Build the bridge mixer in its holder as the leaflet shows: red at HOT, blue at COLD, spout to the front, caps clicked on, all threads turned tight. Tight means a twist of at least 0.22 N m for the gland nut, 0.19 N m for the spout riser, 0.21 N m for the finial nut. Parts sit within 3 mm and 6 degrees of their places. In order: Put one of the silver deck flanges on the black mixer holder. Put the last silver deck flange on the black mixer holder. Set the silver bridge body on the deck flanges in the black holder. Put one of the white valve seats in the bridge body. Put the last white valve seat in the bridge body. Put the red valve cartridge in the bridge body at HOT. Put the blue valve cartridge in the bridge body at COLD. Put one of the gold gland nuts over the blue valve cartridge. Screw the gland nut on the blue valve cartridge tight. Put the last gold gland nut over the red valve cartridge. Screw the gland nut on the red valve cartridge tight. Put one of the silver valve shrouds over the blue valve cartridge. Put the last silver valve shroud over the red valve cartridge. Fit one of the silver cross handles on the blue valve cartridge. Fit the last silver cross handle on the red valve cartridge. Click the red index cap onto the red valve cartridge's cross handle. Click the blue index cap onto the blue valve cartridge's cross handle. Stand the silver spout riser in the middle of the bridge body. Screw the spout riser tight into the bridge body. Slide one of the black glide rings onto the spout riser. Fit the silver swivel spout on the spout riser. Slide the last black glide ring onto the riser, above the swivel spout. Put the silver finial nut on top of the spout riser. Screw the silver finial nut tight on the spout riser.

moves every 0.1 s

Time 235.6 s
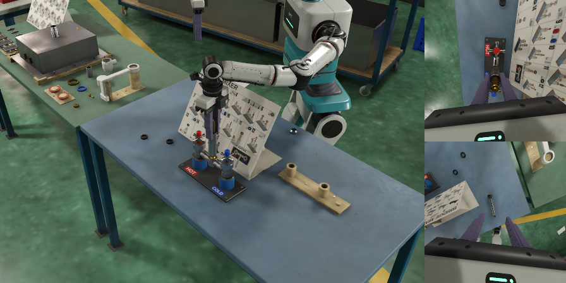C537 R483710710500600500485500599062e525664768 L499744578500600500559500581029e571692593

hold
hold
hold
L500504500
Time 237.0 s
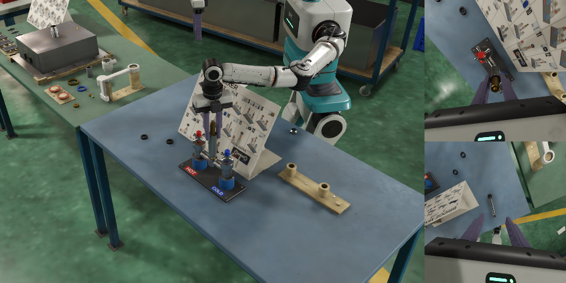C537 R483710710500600500485500599062e525664768 L499746578500600500598500519029e571692593

L500502500500555500500
L500502501500555500500
L500502501500555500500
L500502500500555500500
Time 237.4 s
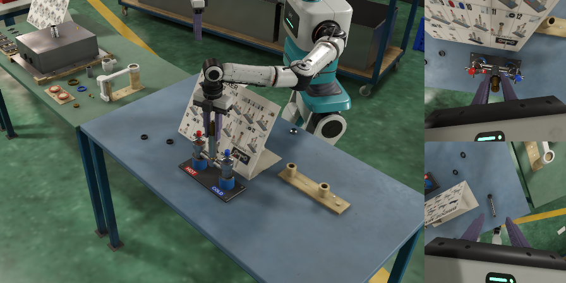C537 R483710710500600500485500599062e525664768 L499746578500600500581500441029e572692592

L500502500500555500500
L500502500500555500500
L500502500500555500500
L500502500500555500500
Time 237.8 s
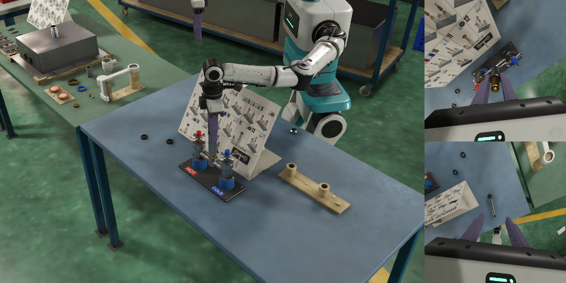C537 R483710710500600500485500599062e525664769 L499746578500600500511500401029e572692592

L500502500500555499500
L500501500500555499500
L501501500500555500500
L501501500500555500500
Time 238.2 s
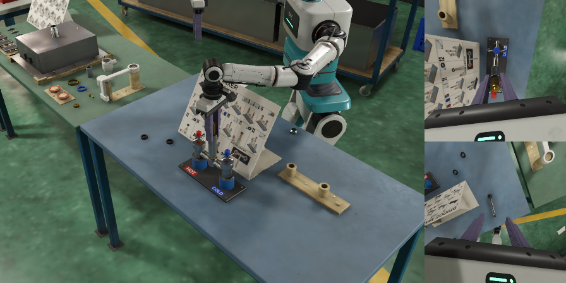C537 R483710710500600500485500599062e525664769 L499746578500600500434500425029e572692592

L500501500500554500500
L500501500500554500500
L500501501500554500500
L500501500500554500500
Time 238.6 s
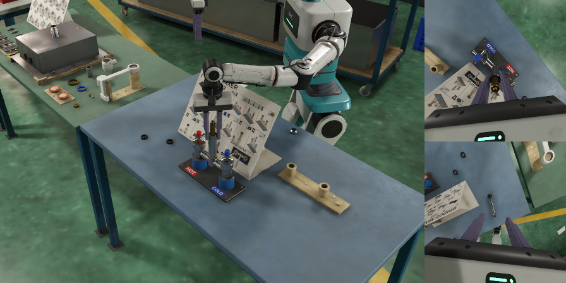C537 R483710710500600500485500599062e525664768 L499746578500600500400500498029e572691592

L500501500500555500500
L500501500500555500500
L500501500500554500500
L500501500500554500500
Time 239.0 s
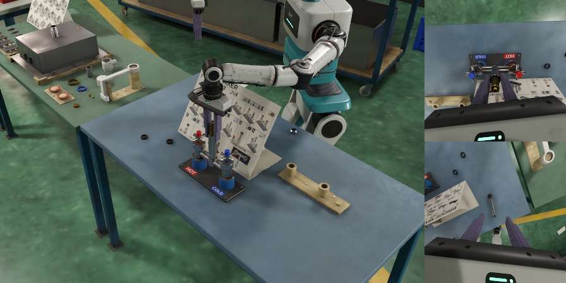C537 R483710710500600500485500599062e525664768 L499746578500600500431500573029e572691592

Re500500500 L500501501500551500511e502496499
L500501501500532500500e504491499
L501501501500513500500e502489499
hold
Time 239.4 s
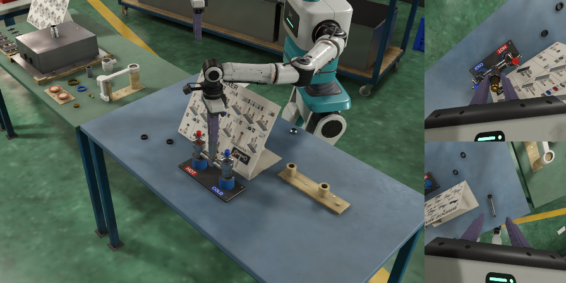C537 R483710710500600500485500599062e525665768 L499747578500600500475500597041e572688592

hold
hold
hold
hold
hold
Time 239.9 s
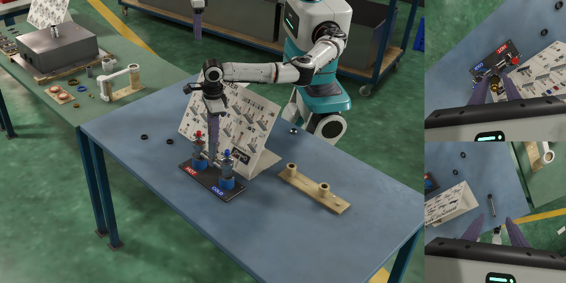C537 R483710710500600500485500599062e525665768 L499747578500600500475500597040e573688592

L500500500500475500500
L500500500500450500500
L500500500500442500500
L500501500500442500500
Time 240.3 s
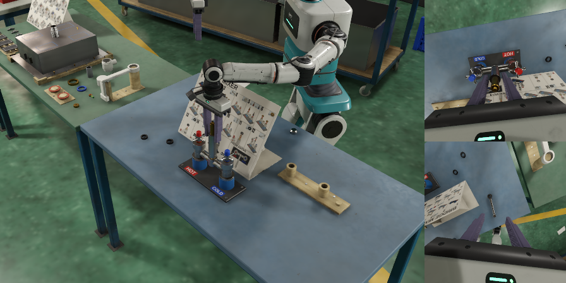C537 R483710710500600500485500599062e525665768 L499747578500600500425500566040e573688592

L500501500500442500500
L500500500500442500500
L500500500500442500500e500497500
L500500500500442500500
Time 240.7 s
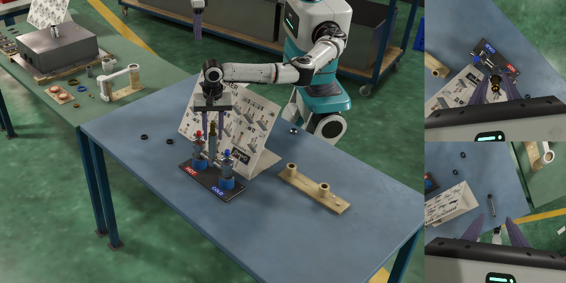C537 R483710710500600500485500599062e525665768 L499747578500600500401500484040e572688592

L500499500500441501500
L500500500500441501500
L500500500500442500500
L500500500500442500500
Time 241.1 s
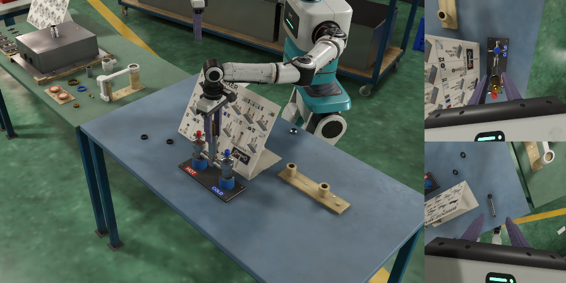C537 R483710710500600500485500599062e525665768 L499747578500600500451500413040e573688592

L500500500500442500500
L500500500500442500500
L500500500500441500500
L500500500500441500500
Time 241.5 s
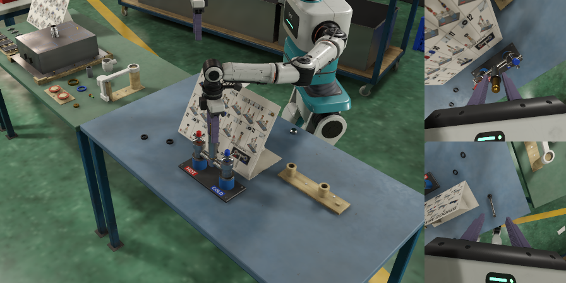C537 R483710710500600500485500599062e525665768 L499747578500600500537500407040e573688592

L500500500500442500500e500498500
L500500500500442500500
L500500500500442500500
L500501500500442500500
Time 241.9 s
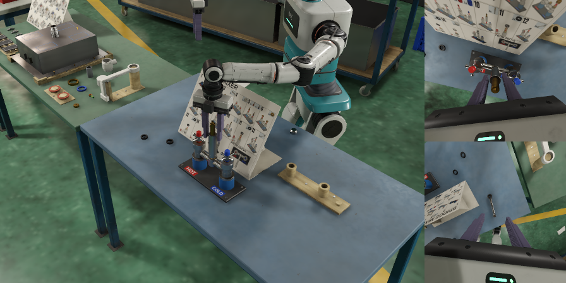C537 R483710710500600500485500599062e525664768 L499747578500600500595500470040e573688592

L500500499500441500500
L500500500500441500500
L500500500500442500500
L500500500500442500500e500497500
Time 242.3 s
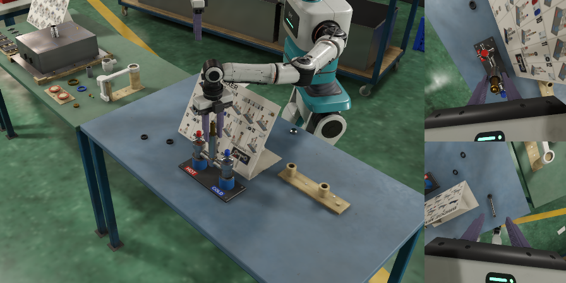C537 R483710710500600500485500599062e525664768 L499747578500600500583500556040e573688592

L500500500500442500500
L500499500500445500478
L500500500500465500500
L500500500500486500500
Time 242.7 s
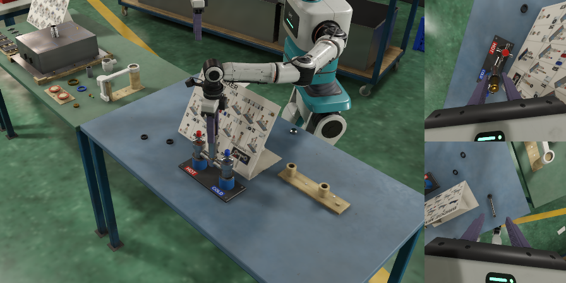C537 R483710710500600500485500599062e525665768 L499747578500600500524500597040e573688592

L500500500500496500500
hold
L500500501
hold
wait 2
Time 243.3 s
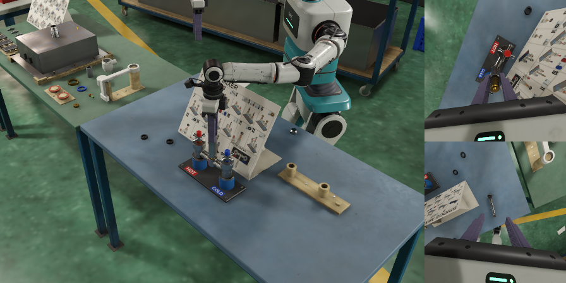C537 R483710710500600500485500599062e525665768 L499747578500600500520500598029e573688592

L500500501500525500500
L500500501500550500500
L500500501500558500500
L500500501500559500500
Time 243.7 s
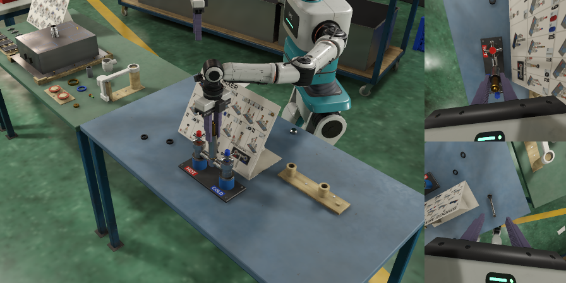C537 R483710710500600500485500599062e525665768 L499747578500600500578501563029e573688592

L500500501500560499500
L500500501500560499500
L500500501500559500500
L501500501500559500500
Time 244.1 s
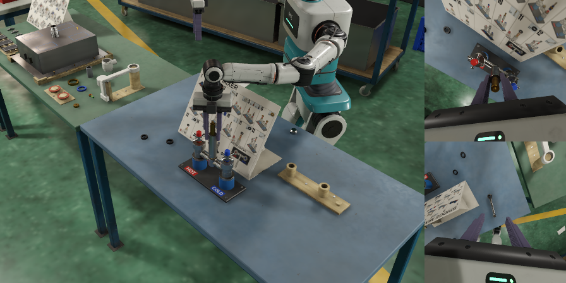C537 R483710710500600500485500599062e525665768 L499747578500600500598500478029e573688592

L501500501500559500500
L501500501500559499500e499497501
L501501501500560499500
L501501501500560499500
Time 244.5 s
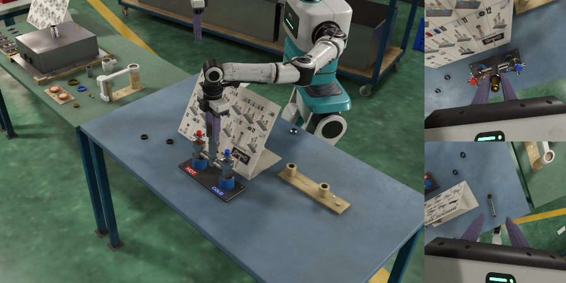C537 R483710710500600500485500599062e525665768 L499747578499600500544500410029e573688592

L501501501500559499500
L501501501500559499500
L501500501500559500500
L501500500500559500500
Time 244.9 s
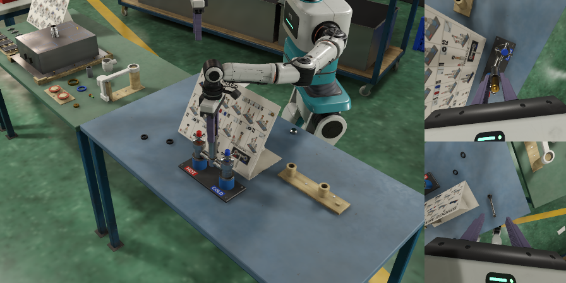C537 R483710710500600500485500599062e525665768 L499747578500600500458500409029e573688592

L501501500500560499500
L501501500500559500500
L501500500500558500500
L500500500500558500500e500497500
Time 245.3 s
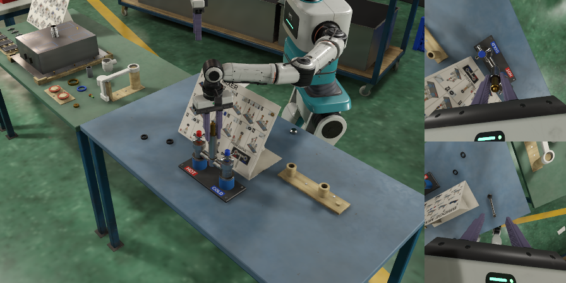C537 R483710710500600500485500599062e525665768 L499747578500600500403500476029e573688592

L500501500500559500500
L500500500500559500500
L500500500500558500500
L500500500500558500500
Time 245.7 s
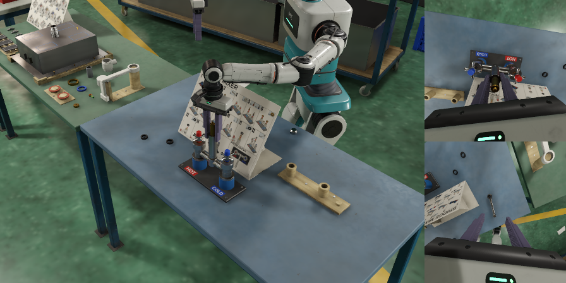C537 R483710710500600500485500599062e525664768 L499747578500600500421500561029e572688592

L500500500500559500500
L500500500500555500511
L500500501500535500500
L500500501500514500500
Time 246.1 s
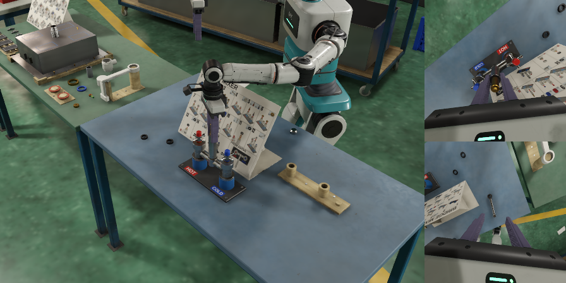C537 R483710710500600500485500599062e525664768 L499747578500600500474500596029e573688592

L500500501500504500500
hold
hold
hold
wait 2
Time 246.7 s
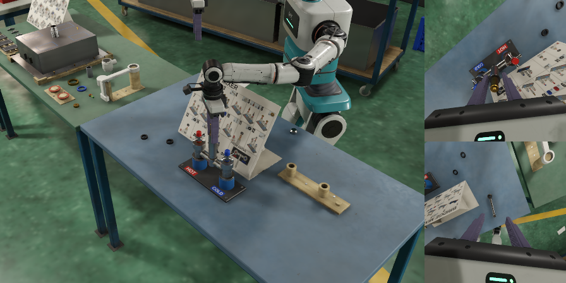C537 R483710710500600500485500599062e525664768 L499747578500600500475500597040e573688592

L500500500500475500500
L500500500500451500500
L500500500500443500500
L500500500500442501500e500496499
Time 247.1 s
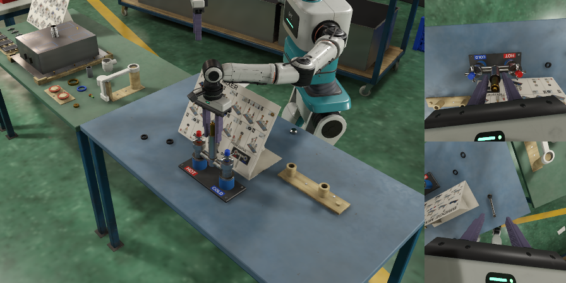C537 R483710710500600500485500599062e525664768 L499747578500600500419500558040e572688592

L500500500500441501500
L500500500500441500500
L500500500501442500500
L500500500500442500500
